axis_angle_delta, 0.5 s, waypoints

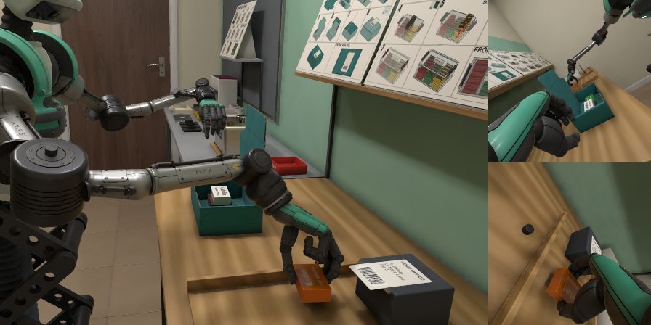R 596 -426 57, -5 -37 -93, 99 -14 0, 44, tips 15 19 124, 23 78 125, 6 79 125, -10 42 56, -22 42 51. L 526 277 170, -2 -50 -87, -7 87 -50, 21, tips 15 -29 124, 21 -65 125, 4 -65 125, -13 -66 122, -28 -67 109. Base. Camera 313 -1041 459, 24 93 -28, 97 -24 3

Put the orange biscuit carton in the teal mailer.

right position: -4.0 7.8 6.4; rotation: 0.03 0.16 0.99 0.8; gripper: 3.0; thumb: 0.1 2.2 -0.5; index: -0.1 -1.2 -0.2; middle: 0.0 -1.0 -0.2; ring: 0.0 0.0 0.0; little: 0.0 0.0 0.0
left position: 0.0 0.0 0.0; thumb: 0.1 0.0 0.0; index: 0.0 0.0 0.0; middle: 0.0 0.0 0.0; little: 0.0 0.0 0.0
